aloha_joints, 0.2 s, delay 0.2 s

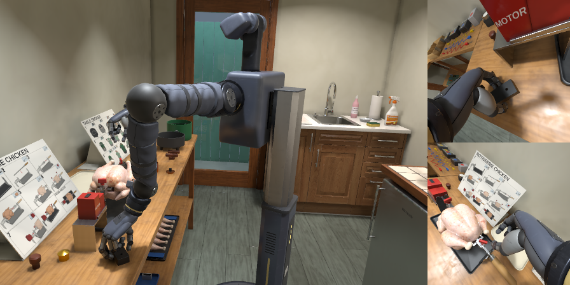R joints 84 -1 -87 65 88 -51 17, 558 194 257, -21 16 -97, 61 79 0, 9, tips 15 30 124, 15 64 126, 7 43 74, -10 40 66, -21 40 59. L joints -15 98 -54 119 8 -50 145, 240 524 20, -4 -8 -100, -47 -88 9, 41, tips 15 -19 124, 24 -75 125, 6 -75 125, -10 -40 66, -21 -39 60. Torso joints 826. Base. Camera -395 1114 613, 45 -85 -27, -88 -48 4
[-0.260, 1.709, -0.941, 2.075, 0.146, -0.878, 2.523, 0.43, 0.015, -0.019, 0.124, 0.024, -0.075, 0.125, 0.006, -0.075, 0.125, -0.010, -0.040, 0.066, -0.021, -0.039, 0.060, 1.470, -0.009, -1.526, 1.135, 1.544, -0.884, 0.290, 0.09, 0.015, 0.030, 0.124, 0.015, 0.064, 0.126, 0.007, 0.043, 0.074, -0.010, 0.040, 0.066, -0.021, 0.040, 0.059, 0.826, 0.000, 0.000, 0.000]

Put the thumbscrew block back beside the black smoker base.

[-0.260, 1.710, -0.942, 2.076, 0.144, -0.878, 2.525, 0.33, 0.015, -0.025, 0.124, 0.024, -0.071, 0.125, 0.006, -0.073, 0.125, -0.010, -0.040, 0.067, -0.020, -0.039, 0.059, 1.471, -0.008, -1.526, 1.137, 1.544, -0.884, 0.290, 0.09, 0.015, 0.030, 0.124, 0.015, 0.064, 0.126, 0.007, 0.044, 0.074, -0.010, 0.040, 0.065, -0.021, 0.040, 0.059, 0.826, 0.000, 0.000, 0.000]
